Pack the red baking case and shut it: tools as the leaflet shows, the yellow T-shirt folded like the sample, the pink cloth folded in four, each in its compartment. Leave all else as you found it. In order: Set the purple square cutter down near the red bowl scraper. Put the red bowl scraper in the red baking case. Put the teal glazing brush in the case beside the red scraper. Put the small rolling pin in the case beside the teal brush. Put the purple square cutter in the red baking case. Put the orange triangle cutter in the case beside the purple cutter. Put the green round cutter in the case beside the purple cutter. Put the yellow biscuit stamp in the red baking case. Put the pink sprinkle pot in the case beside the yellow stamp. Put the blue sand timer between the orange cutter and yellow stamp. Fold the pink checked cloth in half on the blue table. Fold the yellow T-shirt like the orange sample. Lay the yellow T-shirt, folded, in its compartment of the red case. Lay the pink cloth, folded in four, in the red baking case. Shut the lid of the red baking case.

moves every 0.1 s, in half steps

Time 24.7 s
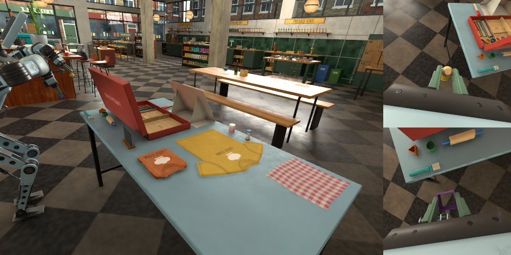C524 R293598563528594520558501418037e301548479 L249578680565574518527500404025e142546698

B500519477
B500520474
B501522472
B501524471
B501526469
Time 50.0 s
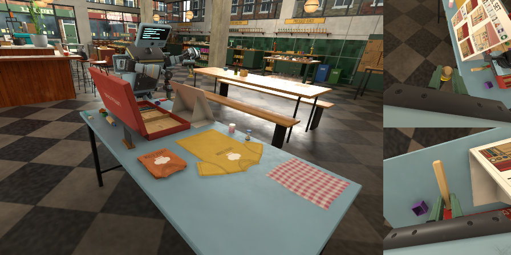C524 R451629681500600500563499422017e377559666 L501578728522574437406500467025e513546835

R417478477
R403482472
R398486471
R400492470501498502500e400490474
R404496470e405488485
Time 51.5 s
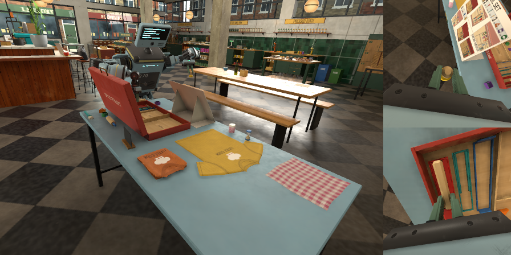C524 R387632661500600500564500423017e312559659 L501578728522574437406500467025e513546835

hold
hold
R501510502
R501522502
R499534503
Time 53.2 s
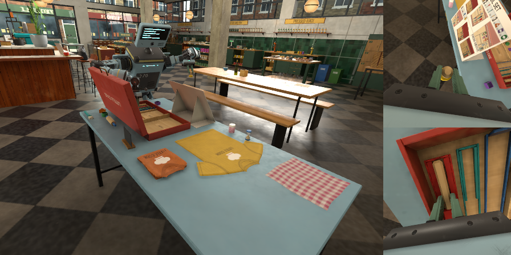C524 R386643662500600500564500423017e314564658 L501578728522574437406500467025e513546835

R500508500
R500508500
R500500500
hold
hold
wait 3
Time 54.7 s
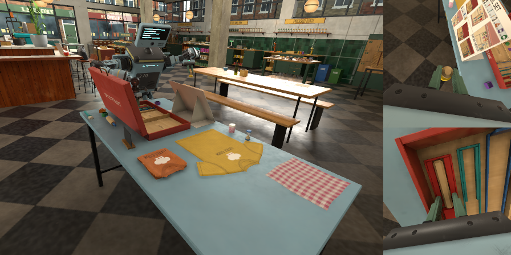C524 R386643662500600500564500423026e314564658 L501578728522574437406500467025e513546835

R499462498
R498446496500500500507
R491436496
R485434492
R487454493
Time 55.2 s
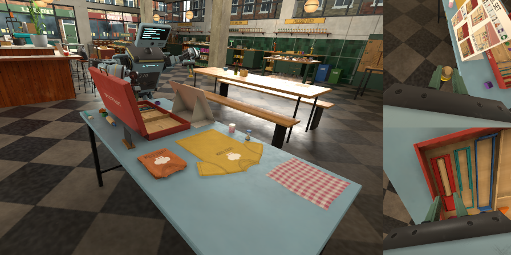C524 R384629661501600500564500423033e309560660 L501578728522574437406500467025e513546835

R495482498
hold
R500500500
hold
hold
R483498506500508500500
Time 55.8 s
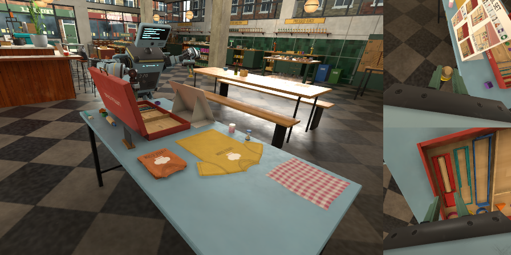C524 R384626661500600500564500423033e308559660 L501578728522574437406500467025e513546835

R463496512500516500500
R444492517500522500500e444502526
R432490521500526500500e432506534
R428490521500528500500e426512539
R426490517501530502503
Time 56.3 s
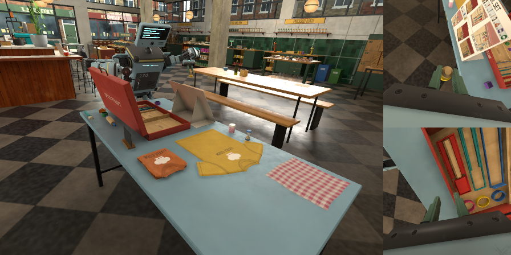C524 R368624666500600500547499412033e292561668 L501579728522574437405500467025e513546835

R428490512501530502500
R428494509500530500500
R431494505500530500500
R434494502501528502500
R435496495501528502500e453528557
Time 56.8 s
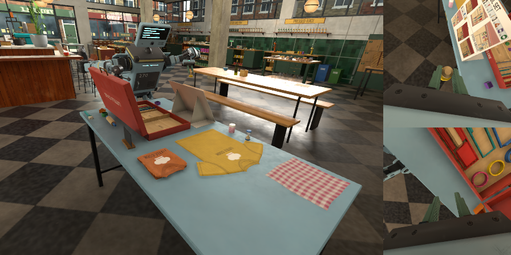C524 R351622668500600499522500402036e274567683 L501578728522574437405500467025e513546835

R437498491500528500500e456528556
R441498485500530500500e463526552
R443500480501530502500
R443500475501528502500
R442502473500528500500
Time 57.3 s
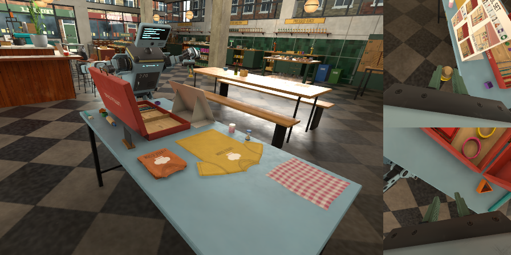C524 R333622663500600500492500400036e264573697 L501578728522574437406500467025e513546835

R440502470500530500500
R439502468500530500500e484516535
R440504465498528501500e489516528
R439504463498528501500e493510521
R439506463501530502500e493504517
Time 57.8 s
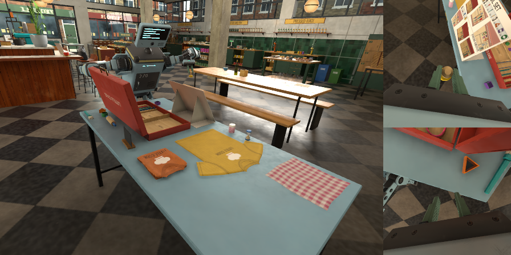C524 R316623654500600500465500406036e260577706 L501579728522574437406500467025e513547835

R440506461500530500503e496506513
R444506459498530501500
R448506459498528501500
R454510454498524501500
R462512447500522500500
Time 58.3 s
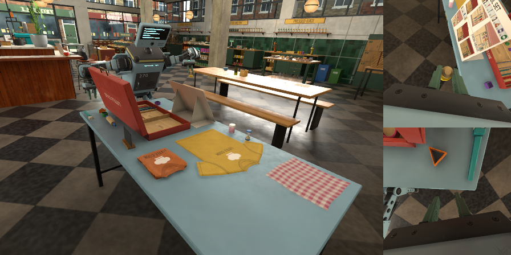C524 R302624644500600500443500418036e260576707 L501578728522574437406500467025e513546835

R472518436501522502500e518496460
R484522423499520503500e525490447
R494524411498520501500
R500526411498520501500
R502524428498516501500
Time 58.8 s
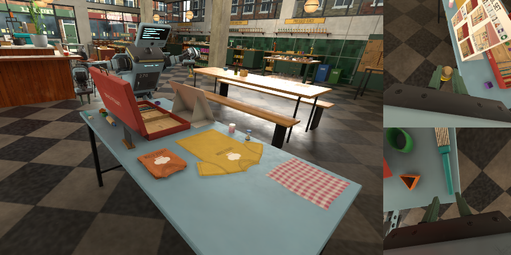C524 R297631622500600501426500433039e268572691 L501578728522574437406500467025e513546835

R502516450498510501500
R503506474
R501502493
hold
R500500500
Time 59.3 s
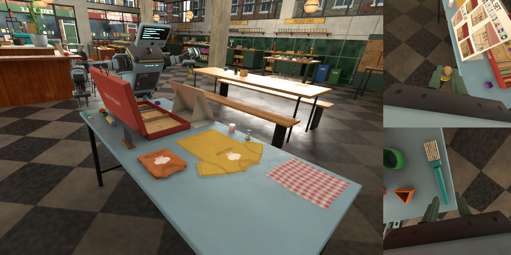C524 R297633615499600500423500436039e271569686 L501578728522574437406500467025e513546835

R502502499
R510508497
R518518495499500498497
R521528492
R521536492500502500495
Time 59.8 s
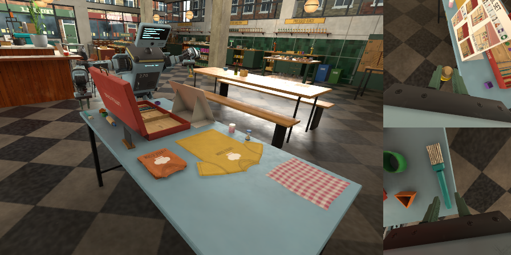C524 R300637614500600500423500436036e273569684 L501578728522574437406500467025e513546835

R516542492
R510542493
R504534496
R503524496
R502512499
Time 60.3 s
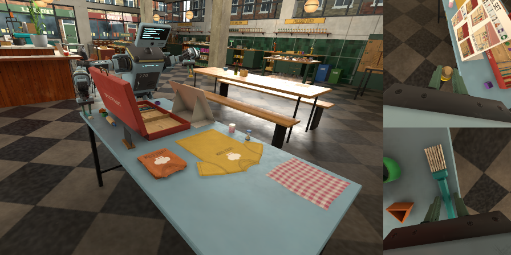C524 R303647612500600500422500437032e277568680 L501578728522574437406500467025e513546835

R500504500
hold
R498500501499500498468
hold
hold
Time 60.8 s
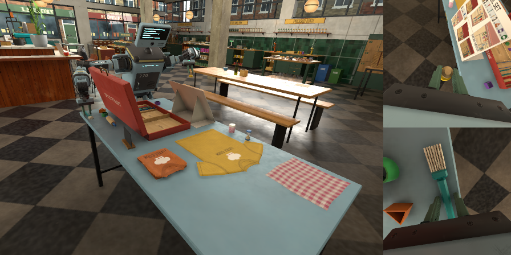C524 R303647612501600500422500437032e277569680 L501578728522574437406500467025e513546835

hold
hold
hold
hold
hold
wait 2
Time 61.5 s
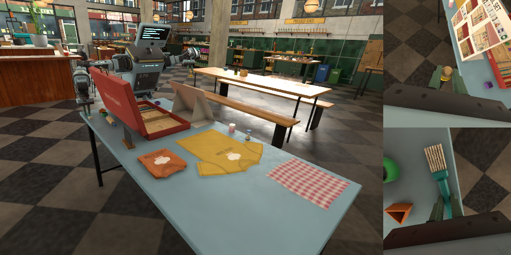C524 R303647612501600500423500437017e277569680 L501578728522574437406500467025e513546835

R494478505
R486454512501500502500
R479440520
R473438531
R469450554500504500500e458526559
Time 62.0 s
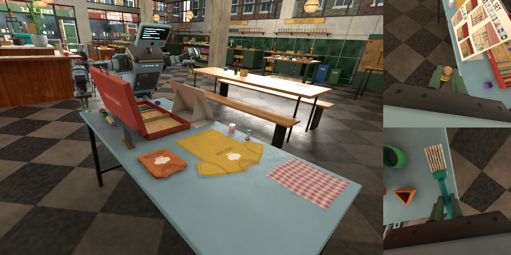C524 R298634618500600499422499437017e271569687 L501578728522574437406500467025e513546835

R471464575500506500500
R477474592502506499500
R485478599503506501500
R503484590503508501500e471524571
R522488574502510499500e481520552
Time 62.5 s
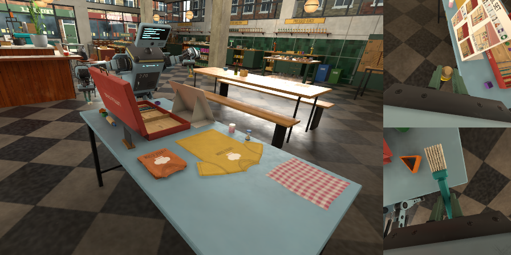C524 R295627642499600499418499442017e259577708 L501579728522574437406500467025e513546835

R542490562502516499500e490510530
R558492554502522499500e496502511
R571494552502524499500e500504500
R577496555502524499500e503502492
R581496558501524497500e504496487
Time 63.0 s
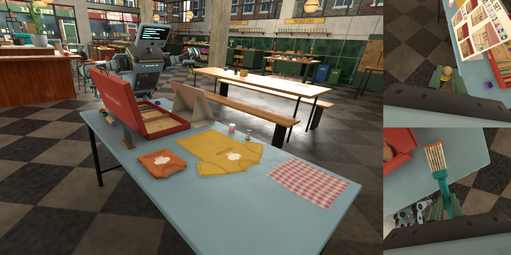C524 R312625657499600500408499461017e258579711 L501578728522574437406500467025e513546835

R583496559501524497500e505494479
R581496555501524497500e512490467
R579498550502524499500e516488456
R571500543502526499500e520484452
R566500534499528498500e522484451
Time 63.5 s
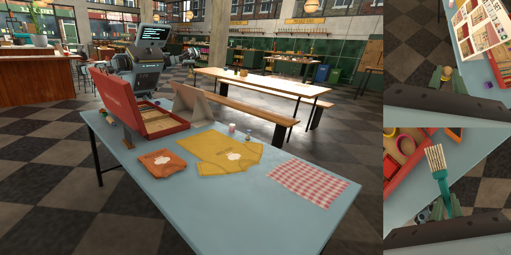C524 R333625671499600500401499484017e262576701 L501578728522574437406500467025e513546835

R566500525501530497500
R569500517501530497500
R573502508500530500500
R576500500500530500500
R579500492501530497500
